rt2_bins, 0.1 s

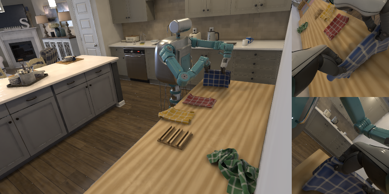R 323 63 1016, 0 35 -94, -1 94 35, 1, tips 14 34 125, 19 49 125, 5 50 125. L 472 66 1013, 0 33 -95, 0 95 33, 1, tips 15 -36 125, 21 -52 126, 4 -51 125. Base. Camera 883 -1659 1616, -56 71 -43, 81 57 -11

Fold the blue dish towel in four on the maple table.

0 129 119 126 129 128 128 254 128 128 128 128 128 128 128 128 128 128 120 127 129 128 128 255 128 128 128 128 128 128 128 128 128 128 128 128
